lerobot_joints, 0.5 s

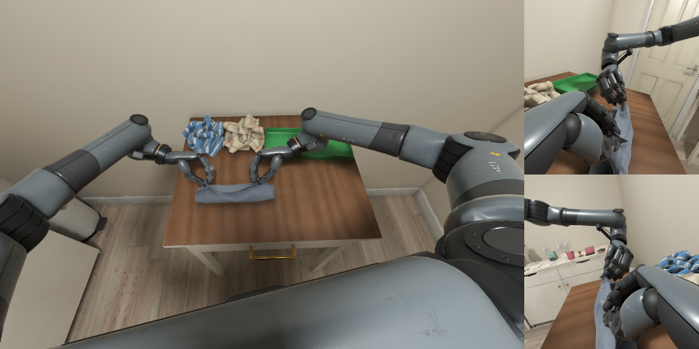R joints 44 57 -63 88 144 -55 -38, 461 -83 879, -59 54 -60, 58 80 15, 0, tips 17 43 121, 24 57 123, 6 56 123, -13 54 121. L joints 52 41 -62 62 139 -79 -44, 494 82 876, -72 -35 -60, -34 93 -14, 0, tips 17 -44 121, 25 -59 124, 6 -57 123, -13 -54 121. Torso joints 695. Base. Head -13 56. Camera 119 -16 1438, 54 -12 -83, -22 -98 0
{"right_j1.pos": 43.7, "right_j2.pos": 57.4, "right_j3.pos": -62.7, "right_j4.pos": 88.0, "right_j5.pos": 143.9, "right_j6.pos": -55.5, "right_j7.pos": -37.8, "right_grip.pos": 0, "right_thumb_x.pos": 17.3, "right_thumb_y.pos": 43.0, "right_thumb_z.pos": 120.9, "right_index_x.pos": 24.4, "right_index_y.pos": 57.1, "right_index_z.pos": 123.5, "right_middle_x.pos": 5.6, "right_middle_y.pos": 56.3, "right_middle_z.pos": 123.2, "right_ring_x.pos": -13.2, "right_ring_y.pos": 54.1, "right_ring_z.pos": 121.1, "left_j1.pos": 52.3, "left_j2.pos": 40.7, "left_j3.pos": -61.8, "left_j4.pos": 62.0, "left_j5.pos": 138.8, "left_j6.pos": -79.3, "left_j7.pos": -43.9, "left_grip.pos": 0, "left_thumb_x.pos": 17.3, "left_thumb_y.pos": -44.1, "left_thumb_z.pos": 121.2, "left_index_x.pos": 24.5, "left_index_y.pos": -58.6, "left_index_z.pos": 124.3, "left_middle_x.pos": 5.6, "left_middle_y.pos": -56.6, "left_middle_z.pos": 123.4, "left_ring_x.pos": -13.2, "left_ring_y.pos": -53.9, "left_ring_z.pos": 121.0, "t1.pos": 695.5, "forward.pos": 0.0, "left.pos": 0.0, "turn_left.pos": 0.0, "pan.pos": -12.8, "tilt.pos": 56.5}

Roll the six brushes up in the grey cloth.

{"right_j1.pos": 39.2, "right_j2.pos": 47.4, "right_j3.pos": -52.7, "right_j4.pos": 72.7, "right_j5.pos": 144.3, "right_j6.pos": -70.7, "right_j7.pos": -49.2, "right_grip.pos": 0, "right_thumb_x.pos": 18.5, "right_thumb_y.pos": 50.0, "right_thumb_z.pos": 118.0, "right_index_x.pos": 24.4, "right_index_y.pos": 51.0, "right_index_z.pos": 121.4, "right_middle_x.pos": 5.6, "right_middle_y.pos": 54.7, "right_middle_z.pos": 122.1, "right_ring_x.pos": -13.3, "right_ring_y.pos": 54.7, "right_ring_z.pos": 121.1, "left_j1.pos": 49.0, "left_j2.pos": 34.7, "left_j3.pos": -54.5, "left_j4.pos": 49.3, "left_j5.pos": 142.0, "left_j6.pos": -84.6, "left_j7.pos": -53.2, "left_grip.pos": 0, "left_thumb_x.pos": 18.4, "left_thumb_y.pos": -51.4, "left_thumb_z.pos": 118.4, "left_index_x.pos": 23.6, "left_index_y.pos": -51.5, "left_index_z.pos": 121.9, "left_middle_x.pos": 5.6, "left_middle_y.pos": -55.1, "left_middle_z.pos": 122.9, "left_ring_x.pos": -13.3, "left_ring_y.pos": -54.3, "left_ring_z.pos": 121.0, "t1.pos": 695.9, "forward.pos": 0.1, "left.pos": 0.0, "turn_left.pos": 0.0, "pan.pos": -12.8, "tilt.pos": 56.5}
